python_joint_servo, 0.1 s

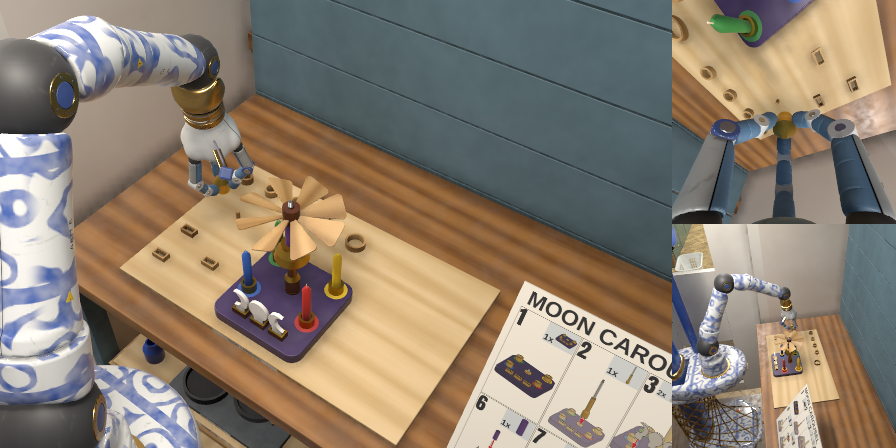R joints -38 24 -20 100 9 48 -102, 520 186 145, 15 4 -99, -45 89 -4, 21, tips 0 -18 146, 16 9 146, -17 10 146. Torso joints 533. Camera -69 -437 921, 58 39 -72, 58 -81 3
arm.servo_j([-0.665, 0.426, -0.342, 1.741, 0.159, 0.846, -1.781])
arm.gripper.move(0.021)
arm.move_thumb(0.000, -0.018, 0.146)
arm.move_index(0.016, 0.009, 0.146)
arm.move_middle(-0.017, 0.010, 0.146)
torso.move(0.533)

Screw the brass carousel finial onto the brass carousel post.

arm.servo_j([-0.647, 0.297, -0.346, 1.794, 0.103, 0.850, -1.856])
arm.gripper.move(0.007)
arm.move_thumb(0.000, -0.007, 0.142)
arm.move_index(0.005, 0.003, 0.140)
arm.move_middle(-0.004, 0.001, 0.139)
